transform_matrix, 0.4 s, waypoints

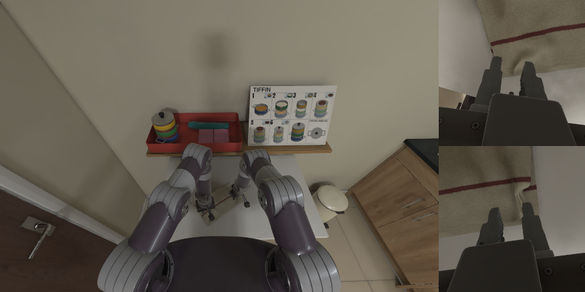R 464 -103 60, 19 5 -98, 57 -82 7, 26. L 366 72 72, 0 0 -100, 25 -97 0, 26. Base. Head 0 48. Camera 23 -1 1009, 67 0 -74, 0 -100 0
right matrix: 0.802 0.568 0.186 0.464 0.570 -0.820 0.050 -0.103 0.181 0.066 -0.981 0.060; gripper: 0.026
left matrix: 0.968 0.250 0.001 0.366 0.250 -0.968 -0.003 0.072 0.000 0.003 -1.000 0.072; gripper: 0.026
base: 0.000 0.000 0.000
head: -0.001 0.838

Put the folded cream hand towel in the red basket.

right matrix: 0.798 0.566 0.206 0.446 0.565 -0.822 0.071 -0.095 0.210 0.060 -0.976 0.063
left matrix: 0.980 -0.201 -0.005 0.394 -0.201 -0.980 0.005 0.084 -0.006 -0.003 -1.000 0.081
